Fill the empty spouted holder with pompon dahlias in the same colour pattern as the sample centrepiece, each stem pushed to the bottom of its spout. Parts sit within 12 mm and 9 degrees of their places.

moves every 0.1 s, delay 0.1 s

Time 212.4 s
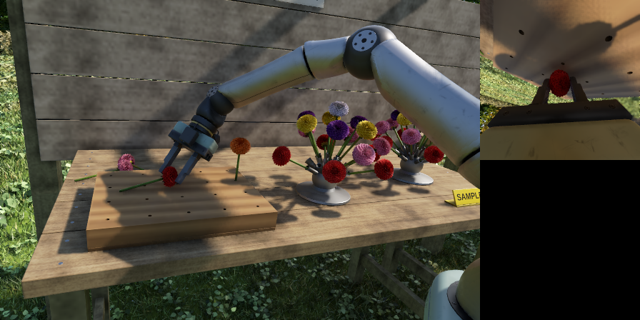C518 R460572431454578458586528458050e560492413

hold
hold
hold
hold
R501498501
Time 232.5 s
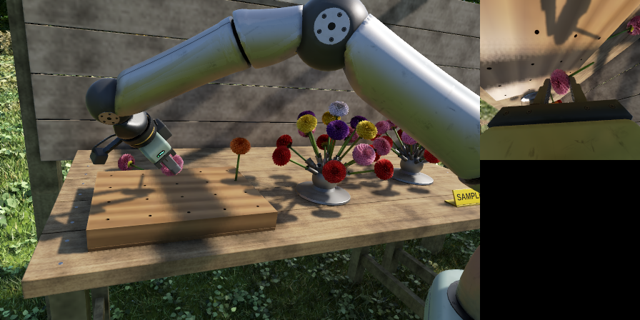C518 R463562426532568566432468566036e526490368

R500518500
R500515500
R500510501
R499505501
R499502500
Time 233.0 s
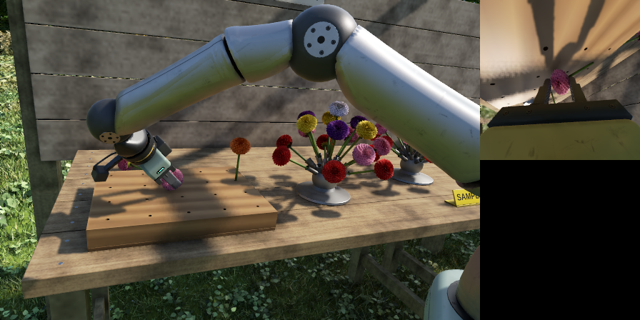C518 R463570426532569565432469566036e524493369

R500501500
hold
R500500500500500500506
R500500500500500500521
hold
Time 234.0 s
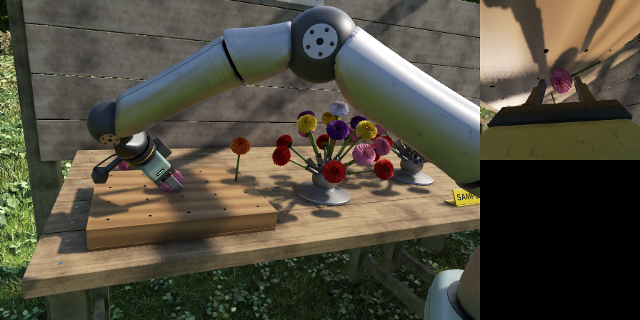C518 R463571426532569565432469566057e524494369

R499499499
R499497498
R497492493
R494487488
R492482484
R492479483501498500500
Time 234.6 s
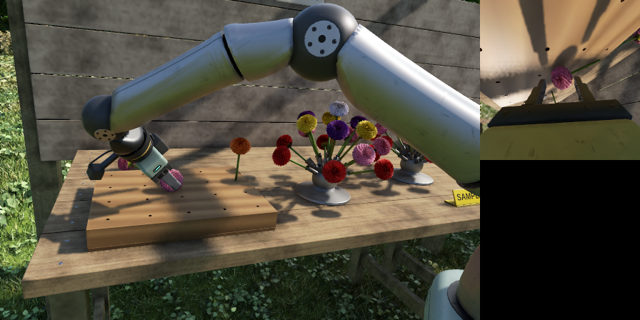C518 R461568423532569565432469566057e524493367

R497477485502491498500e509483491
R502478490504484496500e517473491
R505485494505478495500
R506495496505474494500
R507502498505473493500
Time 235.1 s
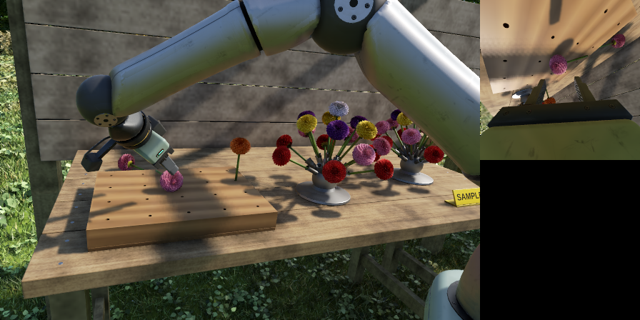C518 R461557416519563575418469548057e531482362

R507505498505473493500
R508507497505472493500
R510507497505472493506
R511507496505473493500
R512506496505474494500
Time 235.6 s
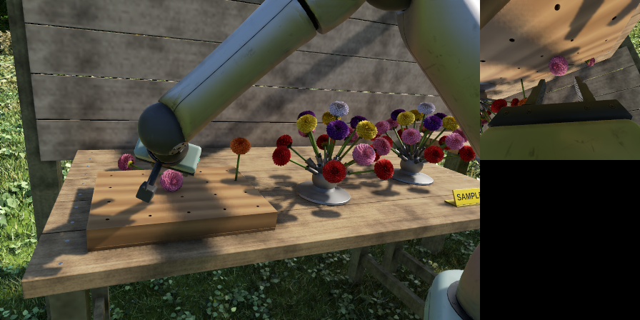C518 R465559415484555582402479495063e543469358

R511505497504476494500
R509504499503480495500
R504504501502487497500
R500503502501492498500
R499501502
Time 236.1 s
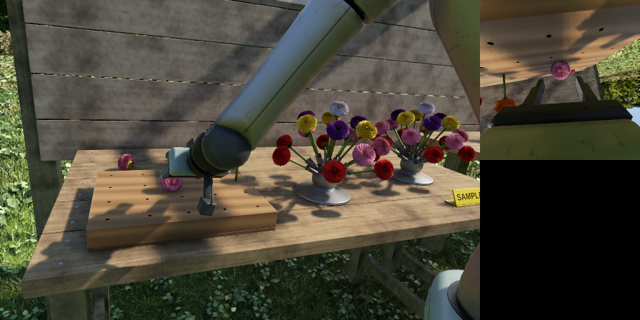C518 R470562414458552574411490456063e551462358

hold
hold
hold
R497504506
R493509513500500500496
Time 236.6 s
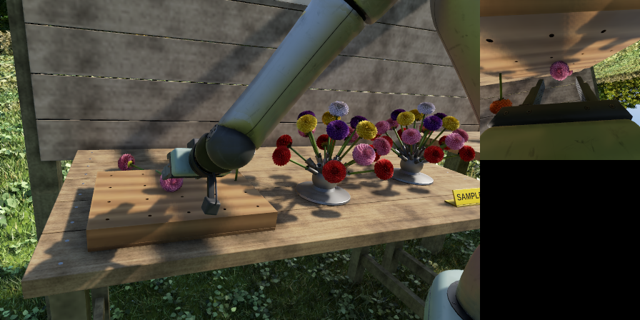C518 R470562414456552573412491453063e552462358

R490513519
R489514522500501500500
R488514522
R489513519
R492510514500500500496
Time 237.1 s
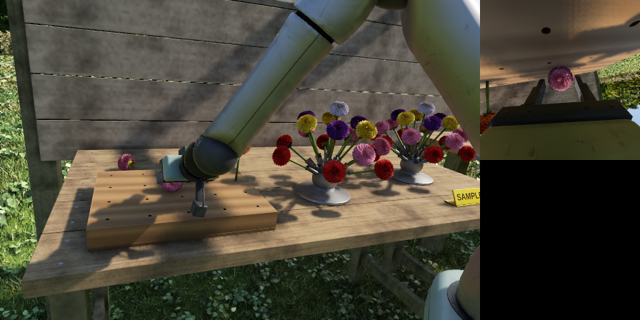C518 R464570425457552573412491454059e545468363

R495507509
R498503505
hold
hold
R500500500500500500496
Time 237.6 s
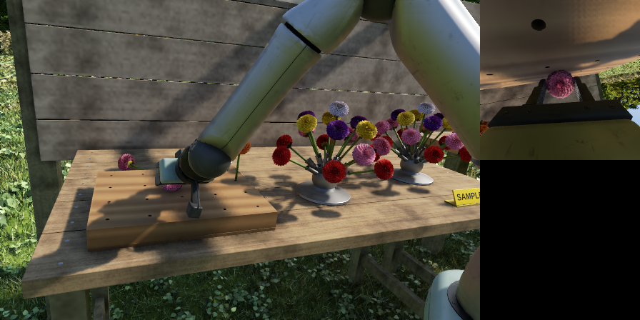C518 R462572429457552573412492454055e541472366

hold
R499500500500500500496
hold
hold
R501499500500500500496
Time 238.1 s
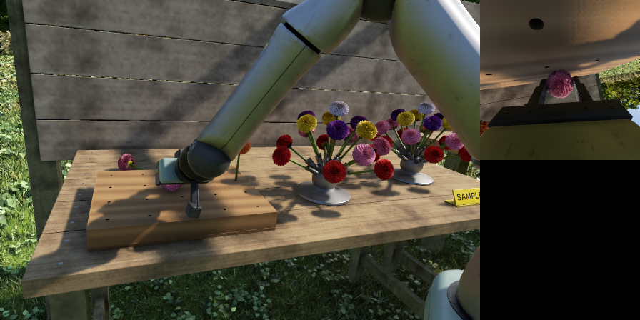C518 R462572429457552573412492454050e541472366

R501496500
R500490500500500500496
R500484500
R500480500500500500496
R500479500
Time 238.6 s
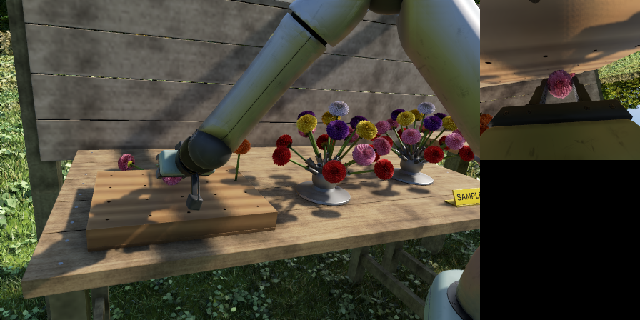C518 R462567429457552573412492454047e544470365

R500482500500500500496
R500487500
R499493500500500500496
hold
R500500500500500500506
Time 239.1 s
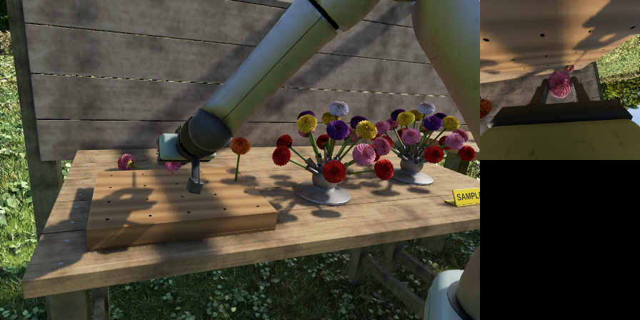C518 R462560429457552573412491454044e548466363

hold
R500500500500500500506
hold
R504497500500501501500
R511493500499503502506
R523485502497507505500
R535475505495513509500
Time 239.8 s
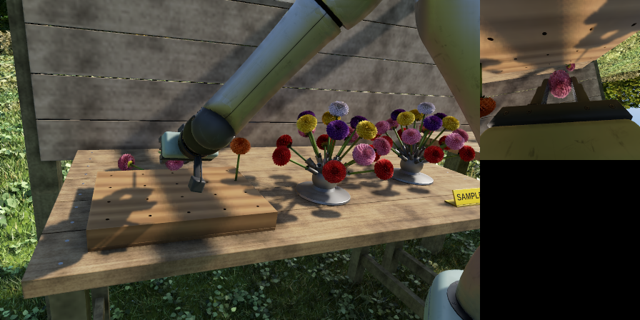C518 R464558429457552574411490456042e550464363

R543469506494518511500
R544467506492520512500
R543468505491522513500
R542470504491523514500
R540473503491524514500
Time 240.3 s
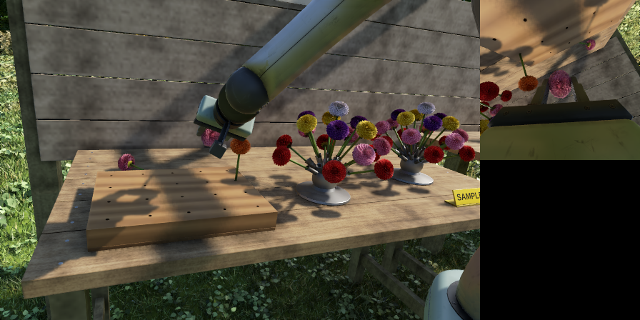C518 R486542432471555579407466489042e568454358

R540476502490524513500
R539479501490524513500
R538483500490524513500
R538489499490525513500
R538494498489525513500
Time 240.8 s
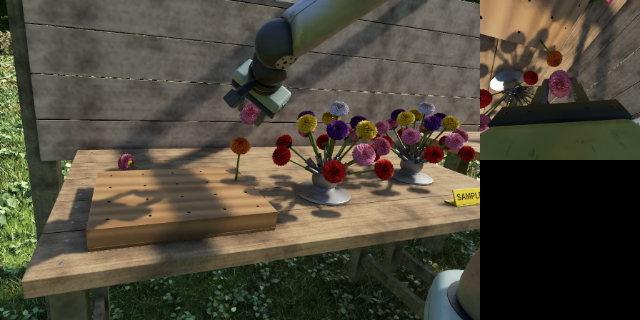C518 R508529433491565576424446537042e584448353

R539502498489525512500
R542511498490525511500
R541519501491523509500
R537524504492518507500
R529523506494513504500
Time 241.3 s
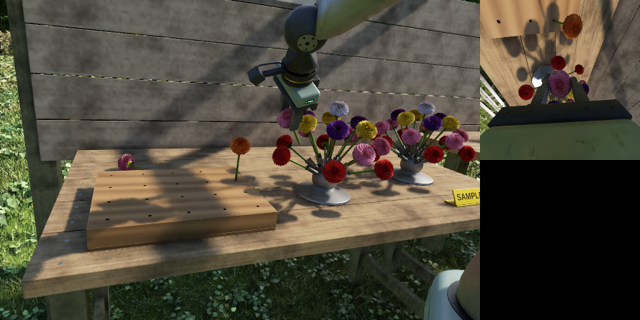C518 R530533433508578562464445575042e592447351

R519517507497508502500
R508509505
R503504502
R500501500500500500500
hold
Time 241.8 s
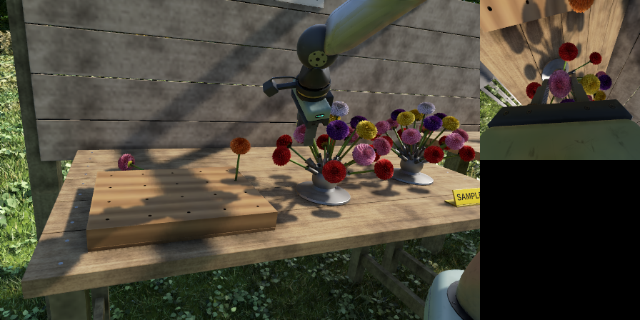C518 R539541436512582556477448582042e592447353

R500499500
R501500501
R502503503499500500500
R503505504
R504506505
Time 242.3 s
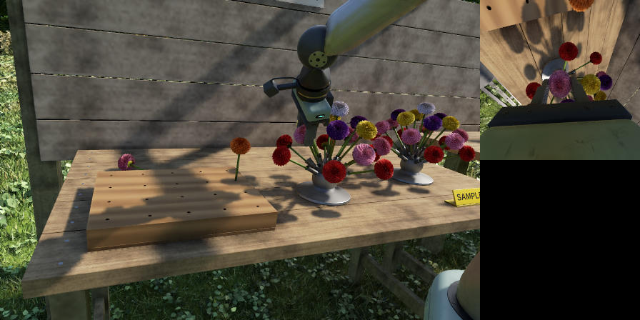C518 R540541437512583555477448583042e591447353

R505507505
R506509507
R508510508
R509512509
R507510508
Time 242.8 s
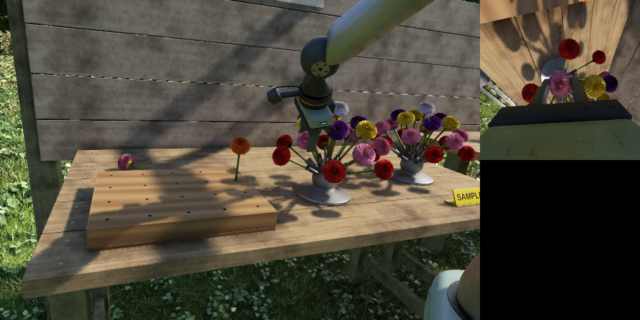C518 R543546440512583555477449583042e590447355

R504506505
R502503502
R501501501
hold
hold
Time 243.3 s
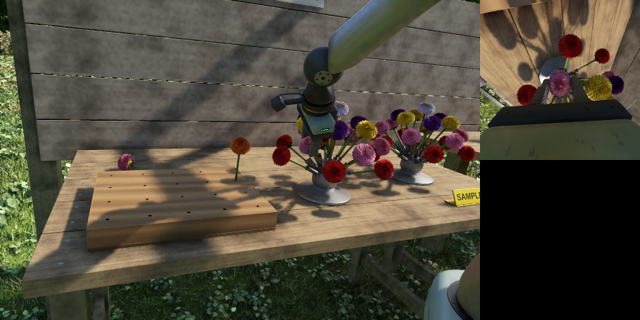C518 R545549443512583555477449583042e588448357

hold
R500500500500501500521
hold
hold
hold
hold
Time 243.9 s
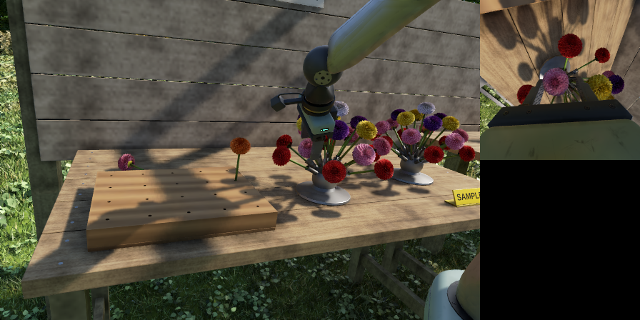C518 R545549443513583555478449583063e588448357

hold
R500499500
R499498499
R499494496
R498489492
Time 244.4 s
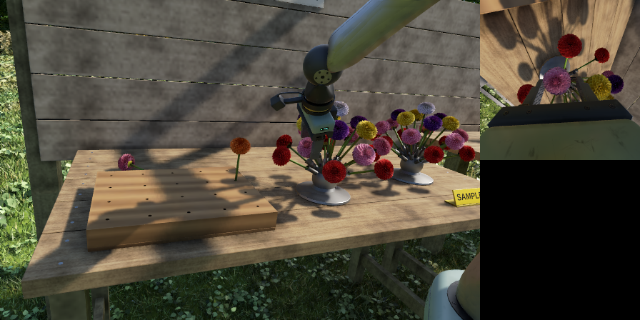C518 R545548442513583555478449583063e588448357

R497483489
R495479487501499500500
R487477490505496497500
R475478497510493493500
R463479505514490491500
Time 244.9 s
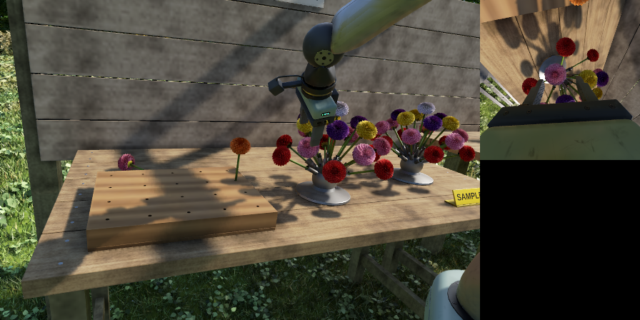C518 R540537437513579560473445579063e594447352

R455480512515487489500
R450484518515485487500
R449489522514484487500
R450494523512482487500
R450499525510481487500
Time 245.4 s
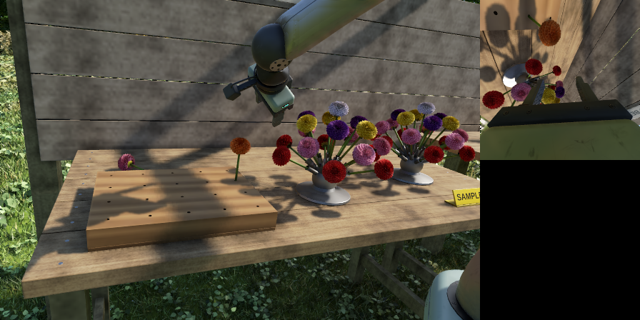C518 R514529445509557582442436551063e579450357

R450505526509480488500
R452510527508479488500
R453514526506478489500
R452519525505478490500
R453523523504478490500
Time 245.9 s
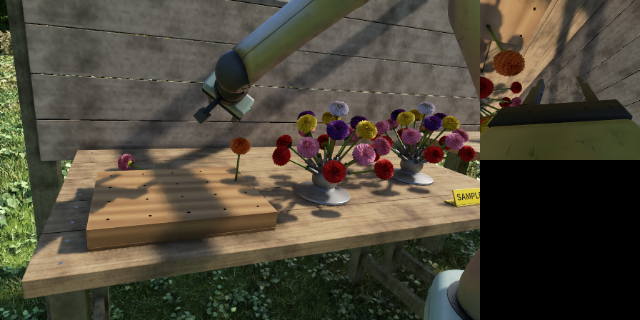C518 R489532457489545589417446517063e561458365

R454526521503477491500
R455529520503477493500e479523525
R455532518502478493500
R456534516502478494500
R457534514501478495500
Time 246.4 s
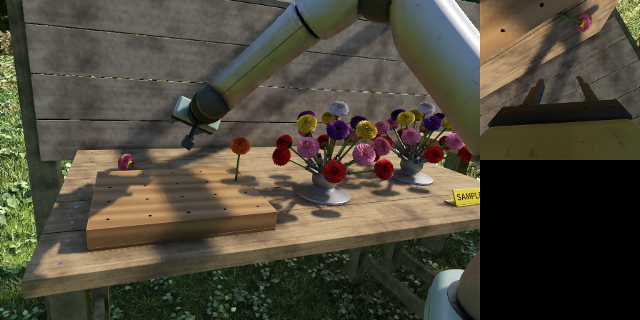C518 R460549468458544579411462473063e547471377

R458536513501479496500
R458537510501479496500
R461536509500480497500
R466532508500482498500
R475524507500486499500e507536536
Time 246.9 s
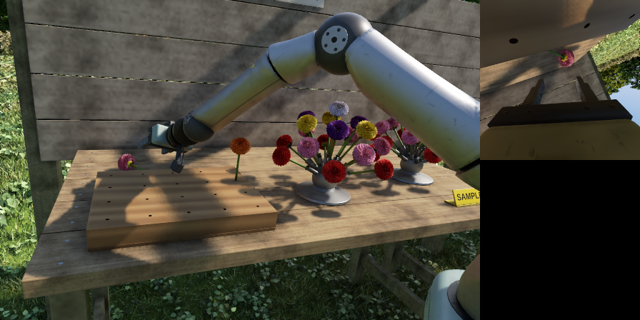C518 R437568473434546559425470441063e540491395

R484514506500491500500e508527527
R492506505500495500500
hold
R500501500
hold
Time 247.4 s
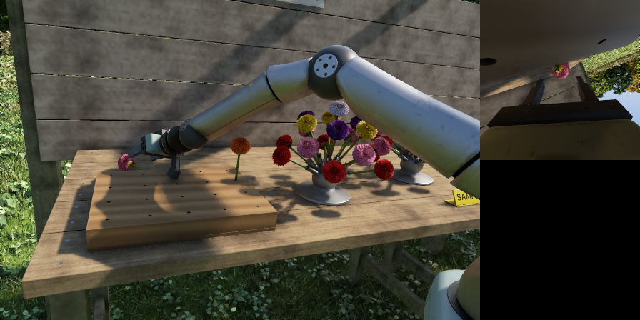C518 R430574475428547551433471432063e542503406

hold
R495503504501500500500
R488508508502499499496e490518501
R482513512503499498500e483528498
R480515516503500499500
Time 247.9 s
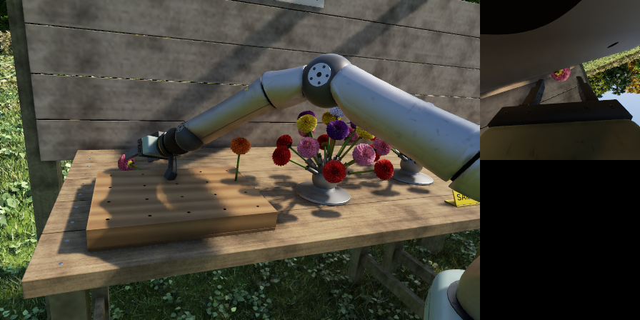C518 R427576478428547551433473431059e540507406

R479515515502500499496
R482511514
R486507511
R490505506
R494502502
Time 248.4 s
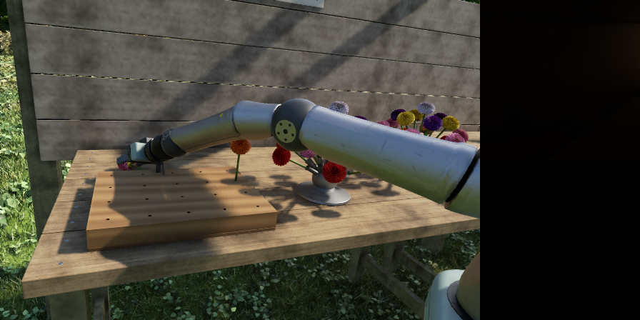C518 R417583485428546552433475430055e527527400

hold
R500501501500500500497
R500500500500500501496
R500500500500500500496
hold
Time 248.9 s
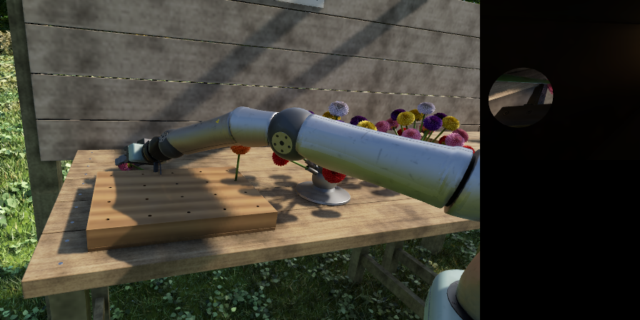C518 R416583485428546552433475430050e525532399

R500501500500500500496
hold
R500500500500500500496
R500499500
R500498500501500500496
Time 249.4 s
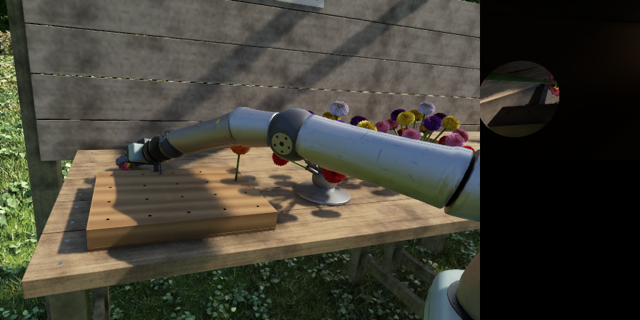C518 R416583485428546552433475430047e525532398

R500496500
R500491500500500500496
R500485500
R501480500500500500506
R500478500
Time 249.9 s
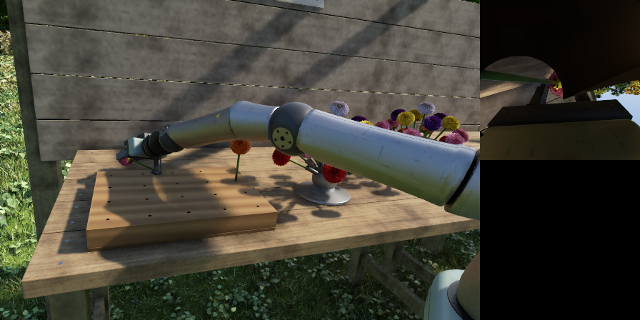C518 R416578485428546552433475430045e525529398

R500482500500500500506
R499487500
R500493500500500500506
hold
R500500500500500500506
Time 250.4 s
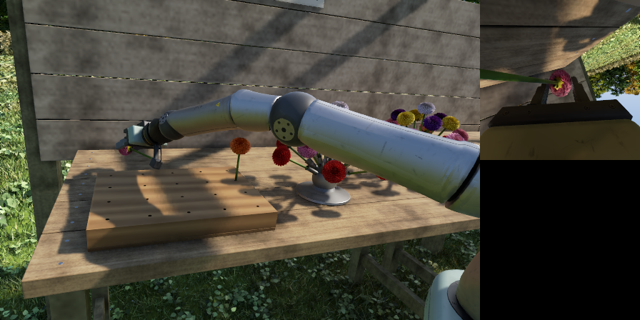C518 R416571485428546552433475430043e525524396

hold
R500499499
R501495496500500500506
R503490491
R511481486500503502500
R520473481499507504506
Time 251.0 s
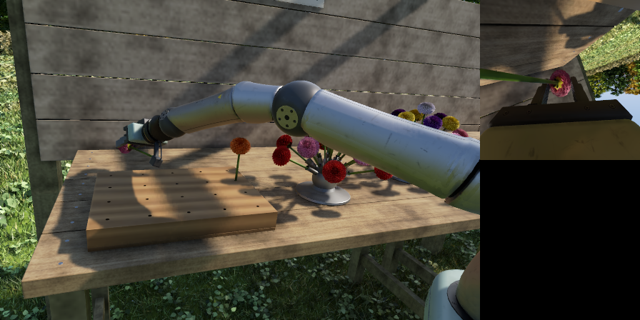C518 R417568483428546552433475430041e526519395

R528469477499512506500
R533472476499517507500e517445478
R535476475498521507500e506455463
R535480474497523507500
R534487474496525505506
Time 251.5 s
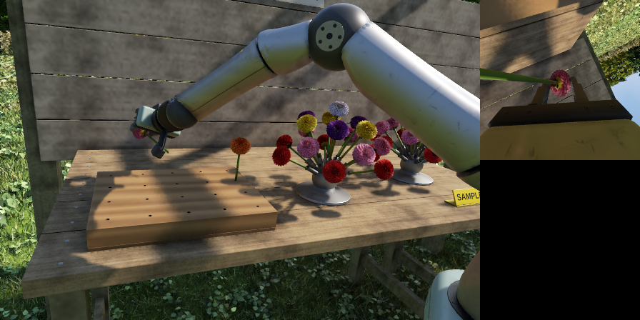C518 R434552470441538571420464453041e535489386

R532491472496526503500
R530497469496526501500
R532501468495527500500
R531505467495527497500
R532509467496527495500
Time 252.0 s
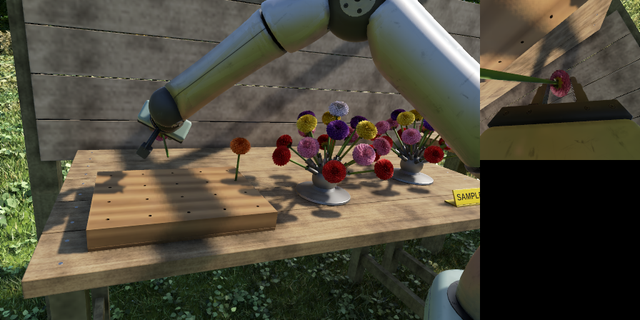C518 R452549453479543588409459498040e536479370

R533514470497527494500
R532517472497526493500
R529520477498523492500
R524521484499518493500
R515518492500513495500
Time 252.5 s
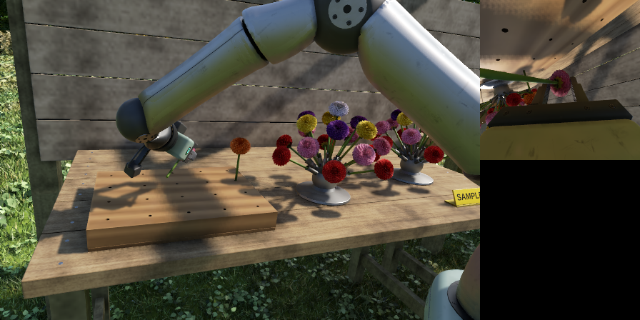C518 R470558438525547585413472541040e530483364

R507515496500508497500
R503517499
R501519501
R500518500e495510505
R499514500
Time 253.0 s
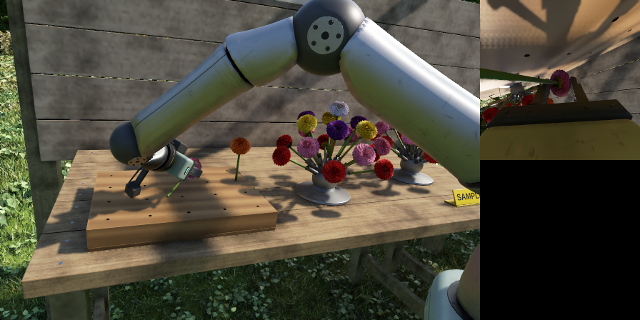C518 R473568437535546582417475550040e525491365

R500509500
R500506500
hold
hold
hold
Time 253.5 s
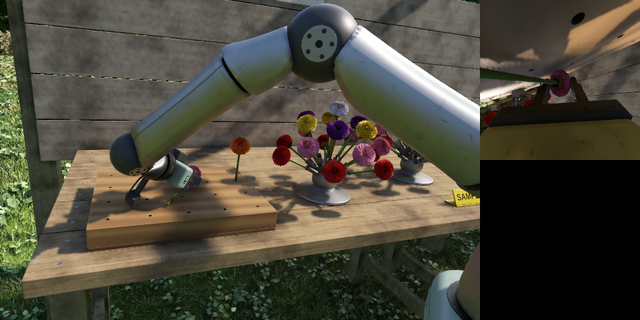C518 R473571437535546582417475550040e524493366

R500500500500500500522
hold
hold
hold
hold
